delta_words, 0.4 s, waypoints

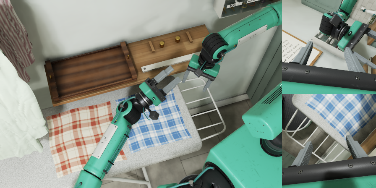R 206 1243 749, -24 96 -17, -92 -16 37, 77. L 111 1110 705, 77 -34 54, 38 92 3, 73. Base. Camera 2311, 0 87 49, 100 0 0

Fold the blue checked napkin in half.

R left 2 down 15 near 7 tipnear 1 cw 6 tipleft 1 close 6 L right 24 down 24 near 19 tipaway 7 cw 10 tipleft 14 B500500500
